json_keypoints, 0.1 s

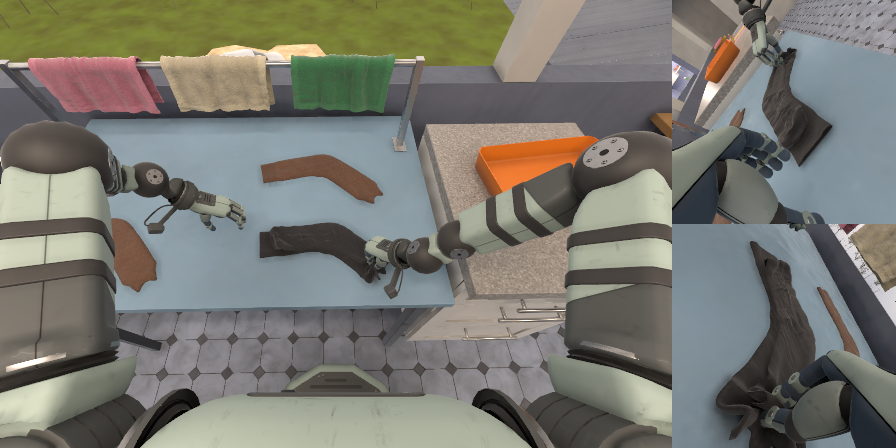R 427 -96 815, 0 0 -100, 75 67 0, 2, tips 13 29 105, 18 43 106, 5 44 105, -11 41 103. L 502 277 877, 1 0 -100, -13 99 -1, 56, tips 12 -5 105, 18 -74 105, 3 -74 105, -10 -74 102. Base. Head 0 57. Camera 124 1 1478, 54 0 -84, 0 -100 0
{"right": {"points": [427.4, -97.0, 935.1, 419.2, -103.7, 815.1, 435.5, -89.2, 815.2], "thumb": [13.1, 29.1, 105.3], "index": [17.6, 43.2, 105.8], "middle": [5.3, 43.8, 105.1], "ring": [-11.1, 40.7, 103.2]}, "left": {"points": [500.8, 277.3, 996.8, 496.8, 314.6, 876.6, 506.4, 239.0, 877.0], "thumb": [12.5, -4.9, 104.7], "index": [17.6, -73.6, 105.3], "middle": [3.4, -73.6, 105.3], "ring": [-10.5, -74.3, 102.3]}, "base": [0.0, 0.0, 0.000], "head": [0.000, 1.000]}

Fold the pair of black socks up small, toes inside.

{"right": {"points": [429.6, -95.6, 942.5, 421.0, -101.9, 822.5, 435.7, -88.3, 822.4], "thumb": [18.7, 69.7, 80.7], "index": [15.3, 19.4, 92.9], "middle": [4.1, 32.2, 98.5], "ring": [-11.0, 38.4, 102.3]}, "left": {"points": [501.2, 277.2, 996.5, 497.1, 314.5, 876.4, 506.7, 239.1, 876.7], "thumb": [12.7, -5.3, 104.6], "index": [17.6, -73.2, 105.4], "middle": [3.4, -73.8, 105.3], "ring": [-10.4, -74.3, 102.3]}, "base": [0.0, 0.1, 0.000]}
